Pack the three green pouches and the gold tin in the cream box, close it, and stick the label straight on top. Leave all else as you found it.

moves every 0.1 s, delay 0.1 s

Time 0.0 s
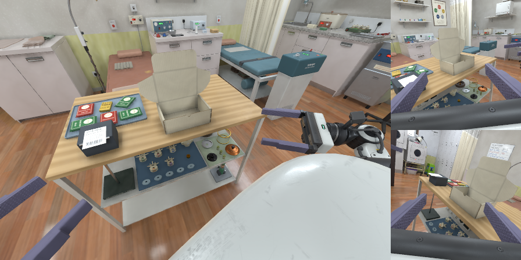C542 R556582341405507530529487595128e605594250 L437570280537507593593490464128e424603153 E461543

hold
E490500
E466500
E433500
E403500
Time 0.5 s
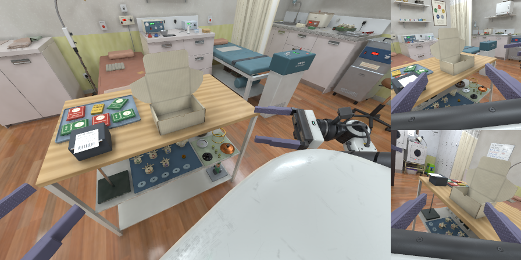C542 R547582345403507522521487597128e603594258 L433570274530507595595490471128e431603148 E457543

E385501
E386501
E404501
E437500
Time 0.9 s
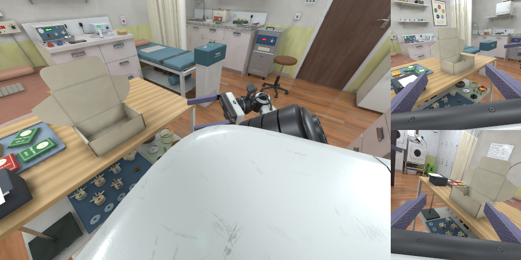C542 R488582354403507475475487596128e578594301 L419570239483507598598490518128e475603125 E430543

hold
hold
hold
hold
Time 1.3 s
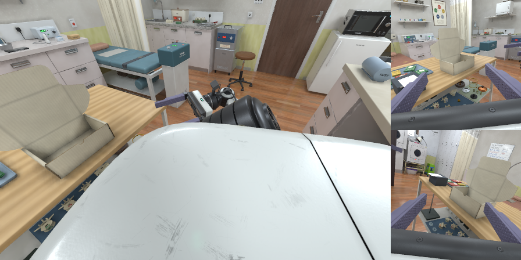C542 R468582350409507460460487591128e565594313 L419570226468507594594490533128e492603122 E420543

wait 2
E501500
E511500
E532500
E561500
E591500
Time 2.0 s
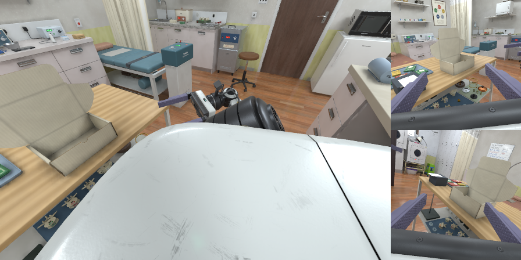C542 R473582352407507464464487592128e569594310 L419570230472507596595490529128e487603123 E423543

E619500
E640500
E654500
E660500
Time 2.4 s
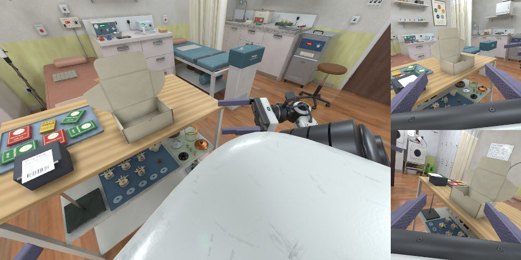C542 R532582350401507510509487599128e598594270 L428570266518507598598490483128e441603140 E450543

E657500
E646500
E627500
E601500
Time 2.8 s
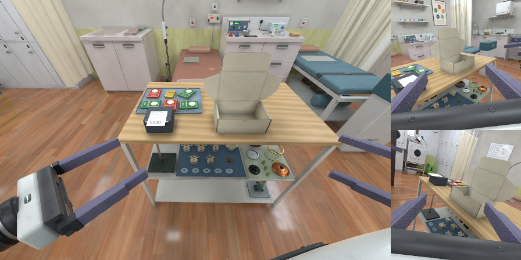C542 R602582302429507571569487571128e603594198 L468570303576507565565490425128e398603197 E489543

E569500
hold
hold
hold
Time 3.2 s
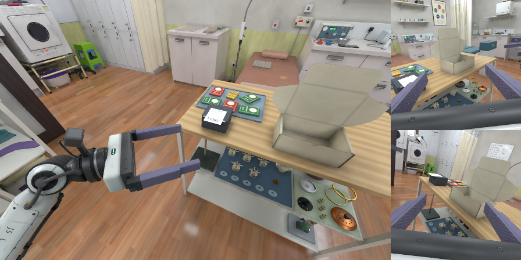C542 R622582261459507591590487541128e585594164 L497570309594507534534490407128e394603235 E510543

hold
hold
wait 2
B500500498
B500500491
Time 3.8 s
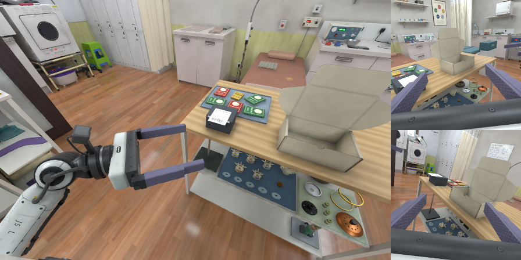C542 R622582259461507592591487540128e584594162 L498570309595507532532490406128e394603237 E511543

B500500481
B500500469
R500500499 L501500500 B500500458
B500500448
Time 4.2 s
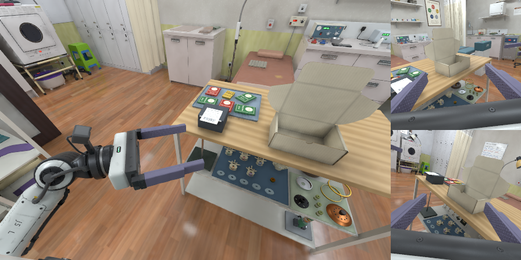C542 R622582259461507592591487540128e585594164 L499570309595507532532490406128e394603235 E511543

R501500499 B500500440
B500500434
B500500429
B500500425
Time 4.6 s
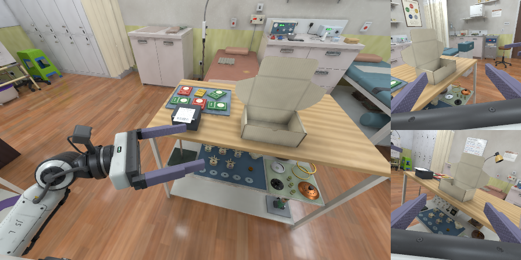C542 R623582258461507592591487540128e586594164 L499570309595507532532490406128e394603234 E511543

B500500423
B500500424
L500500500 B500500426
B500500430
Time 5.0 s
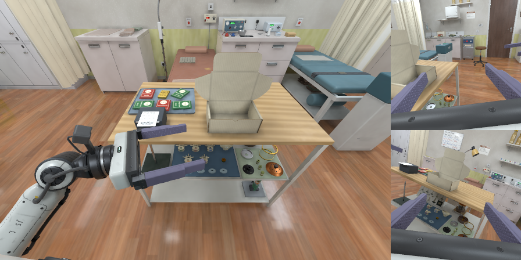C542 R623582258461507592591487540128e586594165 L499570309595507532532490406128e393603234 E511543

B500500435
B500500442
B500500451
B500500461
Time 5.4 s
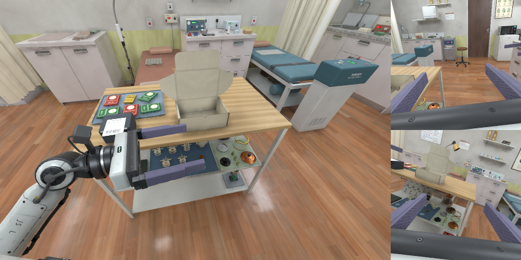C542 R623582258461507592591487540128e585594164 L499570309595507532532490406128e394603235 E511543

B500500471
R499500501 L499500500 B500500482
R499500502 B502500493
L499500500 B509500499
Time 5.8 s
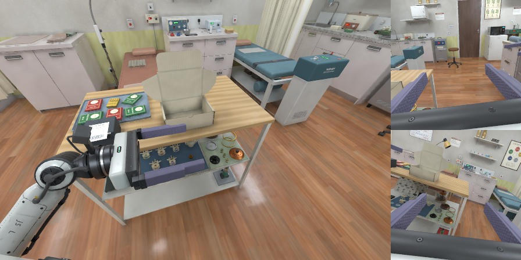C542 R622582259461507592591487540128e584594162 L499570309595507532532490406128e394603237 E511543

B521500498
B535500495
B547500492
B555500491
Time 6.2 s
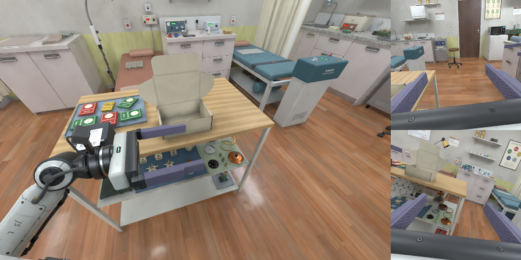C542 R622582259461507592591487540128e584594160 L498570309594507532533490406128e394603234 E511543

B559499490
B559499490
B556499491
B549500492
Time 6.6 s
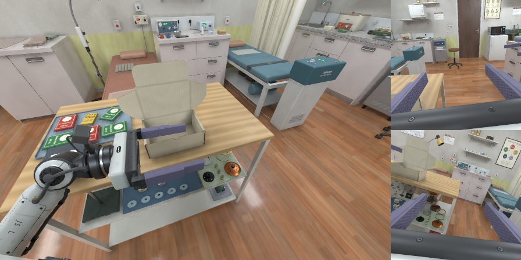C543 R622582259461507592591487540128e584594159 L498570309595507532532490406128e393603233 E511543

B538500494
B525500496
B511500498
B502500505
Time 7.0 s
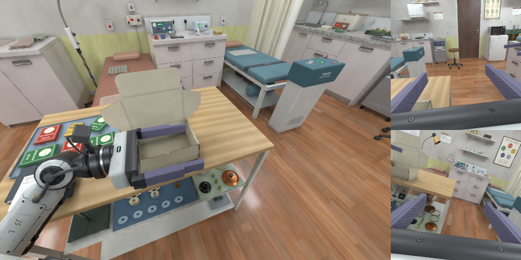C543 R622582259461507592591487540128e584594161 L498570309595507532532490406128e394603236 E511543

B501500519
B504500534
L499501501 B507500547
R499500501 B509501557
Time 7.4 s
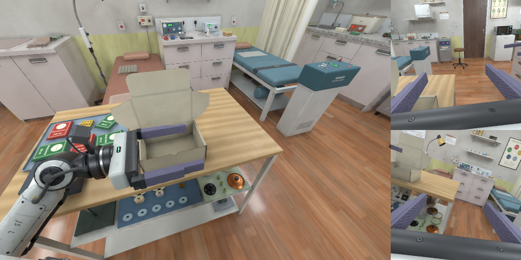C542 R622582259461507592591487540128e583594160 L498570309595507532532490406128e394603238 E511543

R499500501 B510501565
B510500570
L500500500 B510500571
B510501567
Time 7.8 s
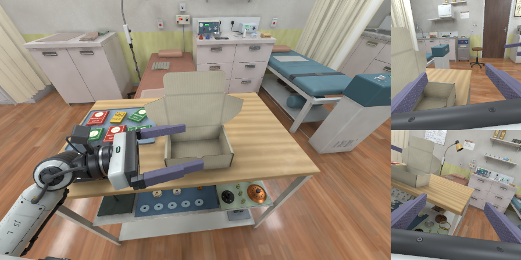C542 R622582259461507592591487540128e583594159 L498570309595507532532490406128e394603239 E511543

B509501561
B508500552
B506500540
R501500499 L501500500 B504500526
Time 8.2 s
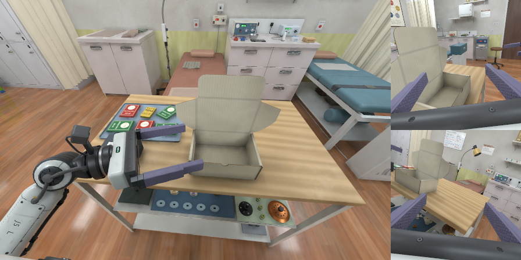C542 R622582259461507592591487540128e583594161 L498570309595507532532490406128e394603238 E511543

B501500511
R501500498 L501500500
hold
R500500500
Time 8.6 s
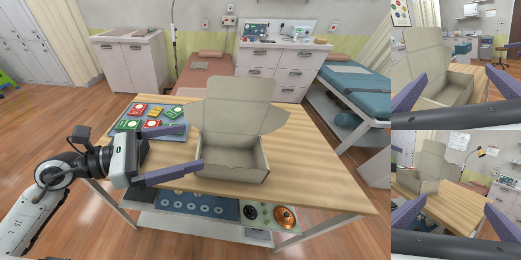C542 R622582259461507592591487540128e584594162 L498570309595507532532490406128e394603237 E511543

hold
hold
L494508510500502506461
L487517520499504512500
L483520527499506515500
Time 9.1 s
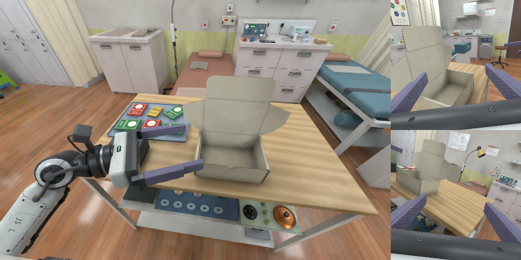C542 R622582259461507592591487540128e584594162 L497571311595510531532491406128e393602239 E511543

L482521528499506516500
L482520529499506517500
L482520530499506517500
L482519532499505517500
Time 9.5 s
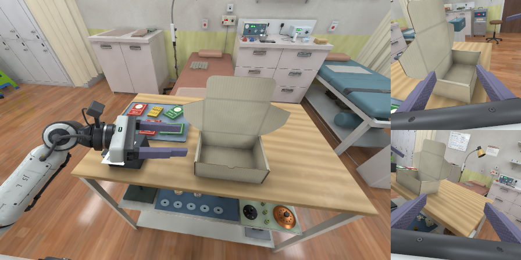C542 R622582259461507592591487540128e584594162 L490580323592533522524496403089e387593256 E511543

L483518532499505517500
L483516532499506517500
L484515533499506517500
L485514534499505517500
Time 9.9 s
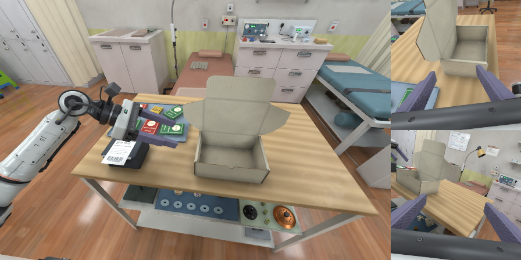C542 R622582259461507592591487540128e584594162 L482588337582556513516500401089e389584273 E511543

L485513535500505517500
L485511536500505517500
L486510537499505517500
L486509538499505517500
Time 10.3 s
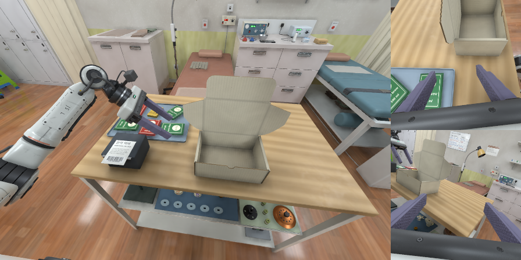C542 R622582259461507592591487540128e584594162 L475594352566575505506501400089e398575289 E511543

L486509538500505517500
L488507534500505515500
L490506527500504512500
L494504516501502507500
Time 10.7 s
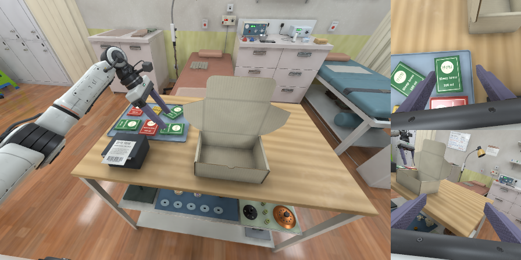C542 R622582259461507592591487540128e584594162 L469598368546589498497499400089e412563303 E511543

hold
hold
hold
hold
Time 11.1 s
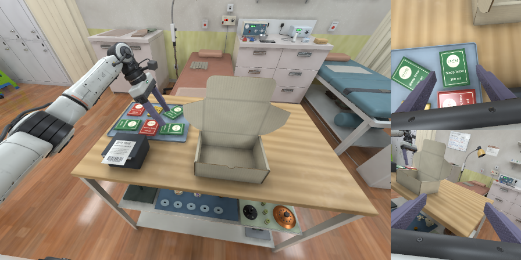C542 R622582259461507592591487540128e584594162 L468599372541591498495500400089e416559306 E511543

hold
L504512502
L508524503
L509527502
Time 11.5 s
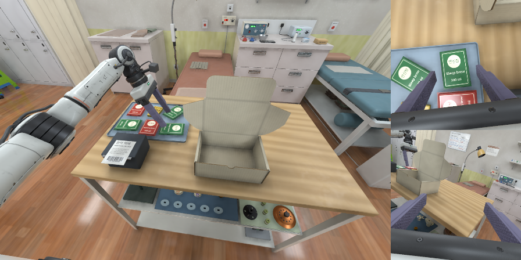C542 R622582259461507592591487540128e584594162 L469602373541591498496500400089e416560306 E511543

L508524502
L507520501
L506516501
L504514501
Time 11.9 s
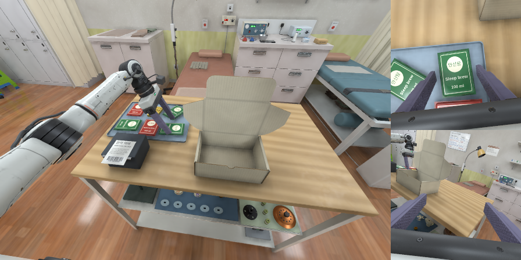C542 R622582259461507592591487540128e584594162 L472612373541591498496500400089e419564305 E511543

L504512500
L503507500
hold
hold
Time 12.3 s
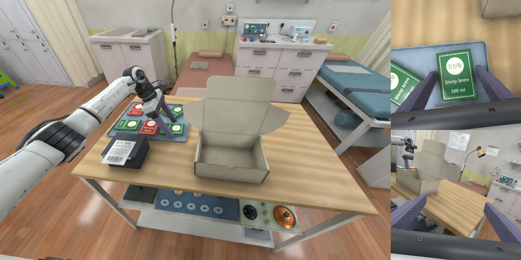C542 R622582259461507592591487540128e584594162 L474616373541591498496500400089e420566305 E511543

L500500500500500500480
hold
hold
hold
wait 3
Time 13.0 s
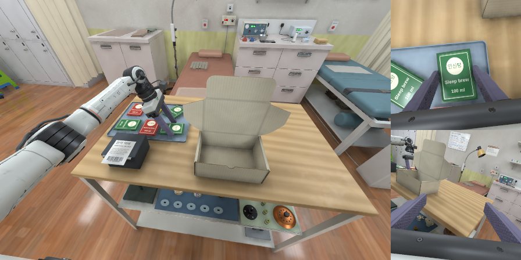C542 R622582259461507592591487540128e584594162 L474616373541591498496500400073e420566305 E511543

hold
L500485498500500500496e499498500
L499470495500499500500e495494501
L497462488500496500500e486496497
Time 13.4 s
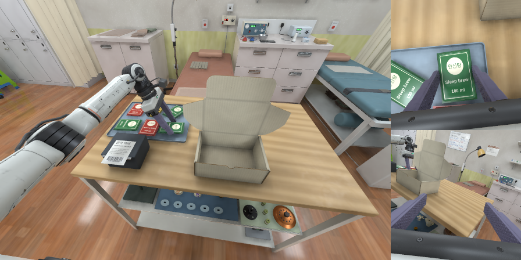C542 R622582259461507592591487540128e584594162 L474612373541591498496500400072e420566305 E511543

L496463479500492500500
L495471469500487500500
L493479462499484500500
L493485459499482499500
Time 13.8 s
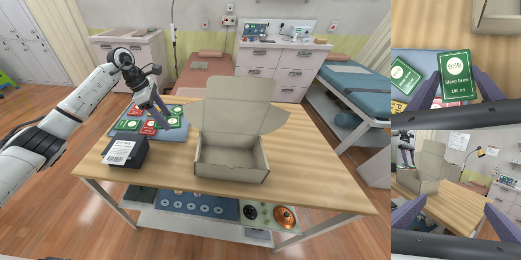C542 R622582259461507592591487540128e584594162 L472598362540592506512501401072e410566301 E511543

L494488459499482499500
L498489462498482499500
L502490466498482500500
L506492470499482500500
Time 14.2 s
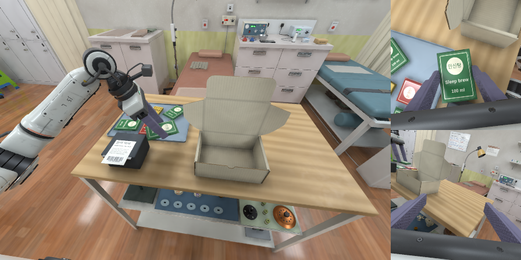C542 R622582259461507592591487540128e584594162 L470592345538591516539501408072e397570292 E511543

L511492474499482500500
L516493478499482500500e504494506
L521494482499482500500e506488511
L526495486500481499500e513485516
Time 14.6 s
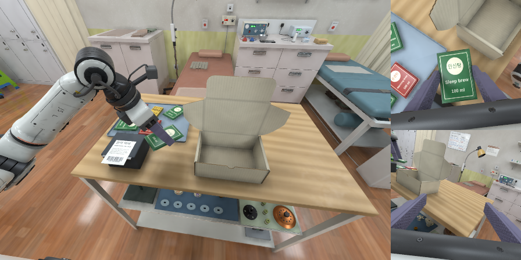C542 R622582259461507592591487540128e584594162 L476589334531591526562501422072e396569292 E511543

L531497490500482499500e522482521
L535498494500482500500e529482524
L539498497499482499500e537479525
L542499500499481499500e540475524
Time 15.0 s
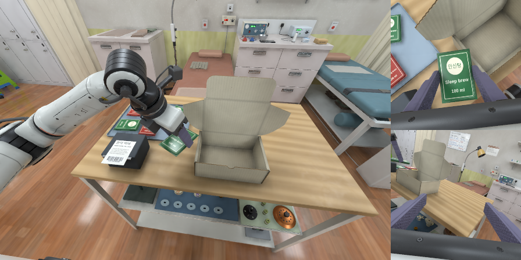C542 R622582259461507592591487540128e584594162 L490588330523591533582501442072e405562301 E511543

L543500501500481500500e545469522
L544500501501482500500e547465518
L545500501500482499500e551472512
L546501501500483499500e553476507
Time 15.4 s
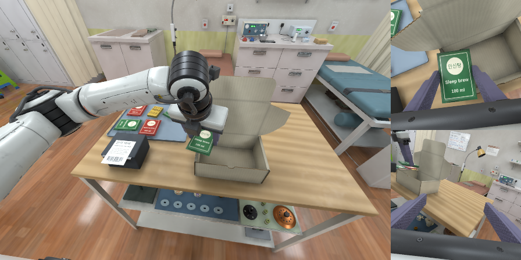C542 R622582259461507592591487540128e584594162 L509588331512591539595501468072e426548310 E511543

L545503500500485499500e553481502
L539505498500490499500e545492498
L531505497500495499500
L517505498
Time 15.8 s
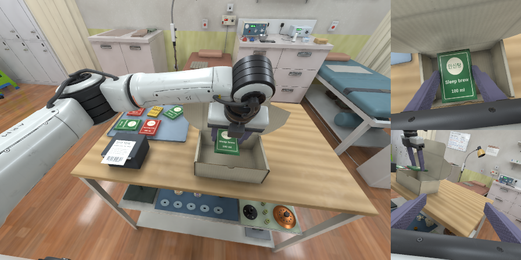C542 R622582259461507592591487540128e584594162 L527590330505592540599501486072e448541311 E511543

L506502499
hold
hold
L500514501
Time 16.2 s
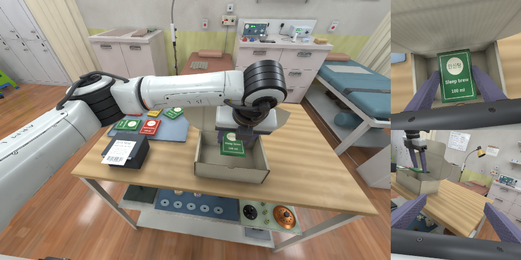C542 R622582259461507592591487540128e584594162 L530591330505591540599500487072e453541311 E511543

L500529502
L499538503
L500540503
L500535502
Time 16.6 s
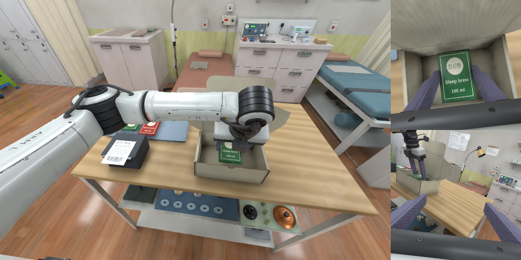C542 R622582259461507592591487540128e584594162 L530604331505592540599500487072e452547311 E511543

L500527501
L500519501
L500514500
L500507500
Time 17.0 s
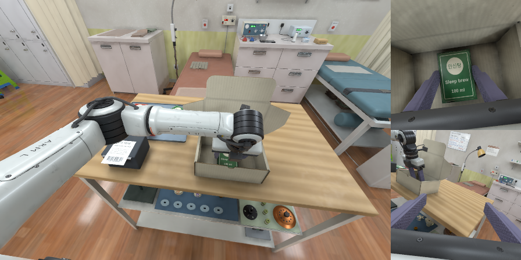C542 R622582259461507592591487540128e584594162 L530615332505591540599500487072e452553310 E511543

hold
hold
L500500499500501500516
hold
L500500500
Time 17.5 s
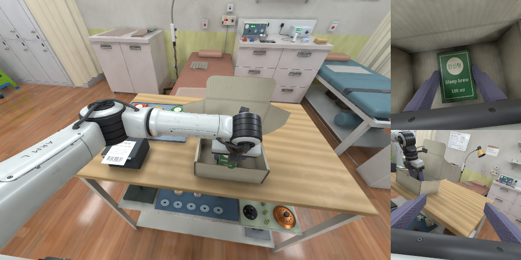C542 R622582259461507592591487540128e584594162 L530617332506591540599500486072e451554310 E511543

hold
L500497500
L500483498
L500467496
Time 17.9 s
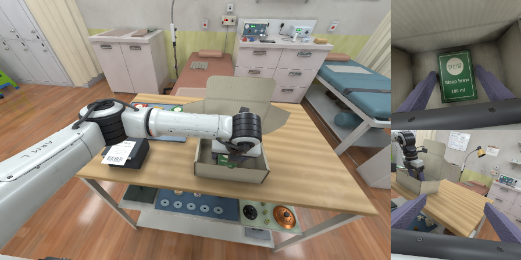C542 R622582259461507592591487540128e584594162 L530616332506591540599500486088e451554310 E511543

L498456495500499500500
L495452495500498500500
L482457498500493500500
Re500500500 L467468502500488500500e480470503
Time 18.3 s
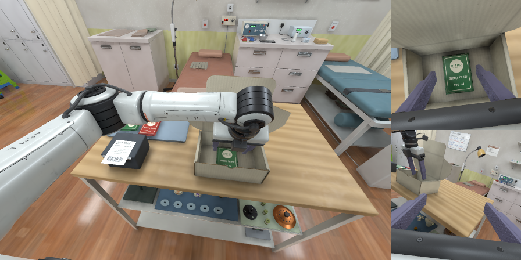C542 R622582259461507592591487540128e584594162 L529598330505591540599500488088e451545311 E511543

L456482506500484501500e471465502
L451493507500482501500e468474500
L451498508500481500500e467481498
L451498508500481500500e468486497
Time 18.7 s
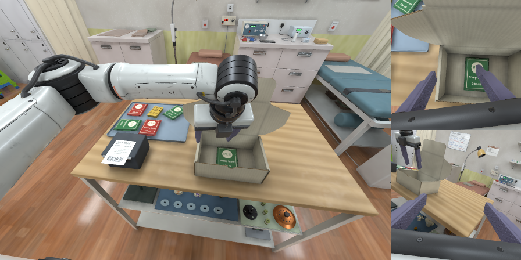C542 R622582259461507592591487540128e584594162 L511589332496591541600500510088e439533312 E511543

L451497507500481501500e469484495
L450498508499481501500e469486493
L451498509499481501500e470495493
L452499510500481501500e471492491
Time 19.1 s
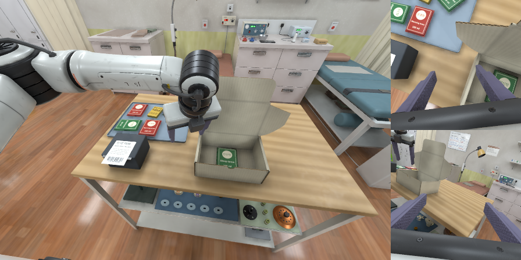C542 R622582259461507592591487540128e584594162 L489588335485591538592499538088e425527309 E511543

L454500512500481501500e474489490
L456500515500482501500e476495491
L458502519500482500500e478501492
L459504521500481500500
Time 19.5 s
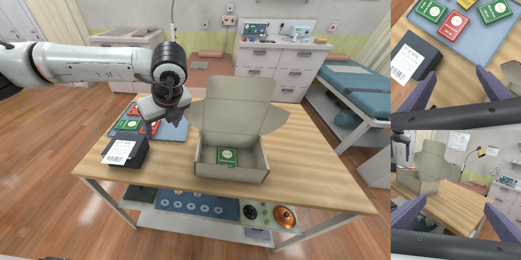C542 R622582259461507592591487540128e584594162 L469588340474591532578500563088e413524305 E511543

L461505524500481501500
L463506527500481501500
L464508530501482501500
L466509533501482501500
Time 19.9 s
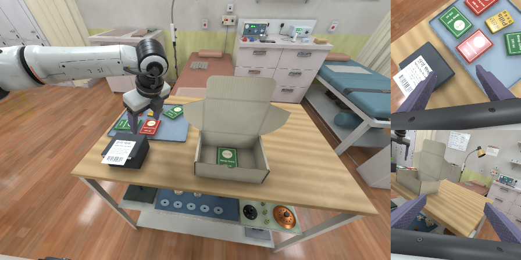C542 R622582259461507592591487540128e584594162 L452590351466591523557500582088e407526303 E511543

L468510535501482500500
L469510537501482500500
L469511537501482501500
L471511537501482501500
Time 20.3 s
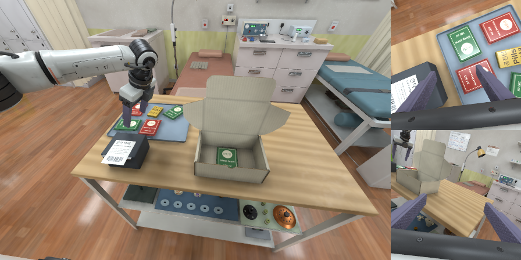C542 R622582259461507592591487540128e584594162 L437594366461591512531500595088e410530305 E511543

L475509532501485500500
L481507525501488500500
L490504515
L498501505501499501500
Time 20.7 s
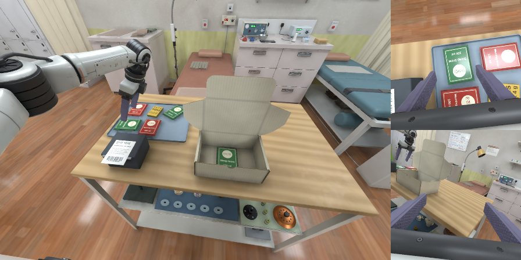C542 R622582259461507592591487540128e584594162 L425598379459591502507501600088e422534310 E511543

L501499501
hold
L500502501
L496512500
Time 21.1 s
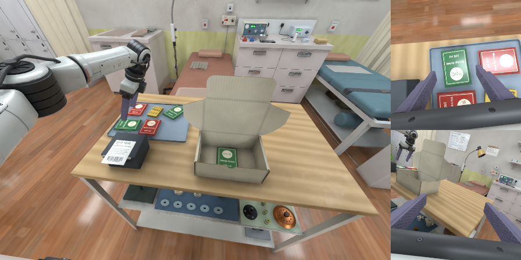C542 R622582259461507592591487540128e584594162 L425599381458591502506500600088e423535310 E511543

L491523499
L489526499500499499500
L490524499
L492520500
